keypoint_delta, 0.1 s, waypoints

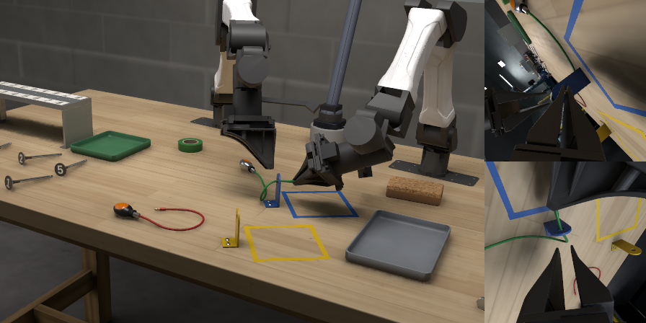R 69 398 1098, 4 93 -36, 17 -36 -92, 16. L 130 433 1096, -86 43 28, 11 69 -72, 4. Camera 483, 1 34 94, 100 -4 0

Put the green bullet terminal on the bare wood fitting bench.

R487481507497505512501498492 L515498513514521493512529488
